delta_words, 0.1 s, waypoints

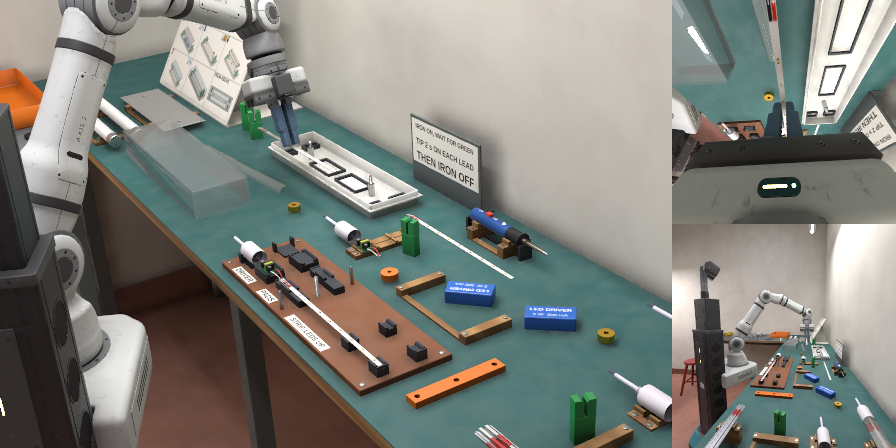R -137 652 1719, 20 92 -34, 86 0 51, 6. Base. Camera 761, -4 43 90, 100 8 0

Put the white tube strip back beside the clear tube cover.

R left 12 down 11 away 54 cw 1 close 6 B499500500
